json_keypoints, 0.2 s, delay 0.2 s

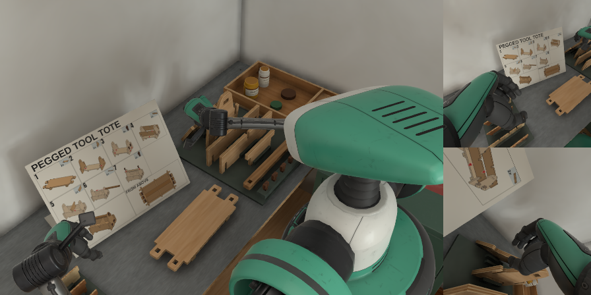R 615 -306 174, 26 -49 -83, 93 -11 35, 23, tips 15 28 124, 21 65 125, 4 66 125, -12 67 122, -28 68 109. L 438 270 317, -13 -48 -87, -97 26 1, 34, tips 15 -23 124, 21 -71 125, 4 -71 125, -12 -72 122, -27 -74 109. Base. Camera -97 543 1131, 42 -58 -70, -81 -59 0
{"right": {"points": [583.8, -247.5, 274.3, 595.1, -303.4, 166.5, 635.0, -308.2, 181.8], "thumb": [14.6, 27.6, 124.2], "index": [20.7, 65.2, 125.2], "middle": [4.3, 66.0, 125.4], "ring": [-12.5, 66.6, 122.0], "little": [-27.7, 68.2, 109.2]}, "left": {"points": [453.9, 327.1, 420.8, 411.8, 276.7, 316.8, 463.6, 262.9, 316.3], "thumb": [14.7, -22.5, 124.4], "index": [21.0, -70.9, 125.0], "middle": [4.1, -71.3, 125.3], "ring": [-12.4, -72.2, 121.6], "little": [-27.4, -74.0, 109.1]}, "base": [0.0, 0.0, 0.000]}

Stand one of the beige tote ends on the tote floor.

{"right": {"points": [602.2, -280.4, 250.1, 611.8, -336.0, 142.1, 651.2, -342.9, 157.7], "thumb": [15.2, 27.7, 123.8], "index": [20.6, 65.3, 125.2], "middle": [4.3, 66.2, 125.5], "ring": [-12.5, 66.7, 121.9], "little": [-27.6, 68.3, 109.1]}, "left": {"points": [453.9, 327.0, 420.8, 411.9, 276.5, 316.9, 463.5, 262.8, 316.4], "thumb": [14.7, -22.4, 124.7], "index": [21.0, -71.1, 125.0], "middle": [4.1, -71.1, 124.9], "ring": [-12.5, -72.1, 121.7], "little": [-27.3, -73.4, 109.0]}, "base": [0.2, -0.1, 0.000]}
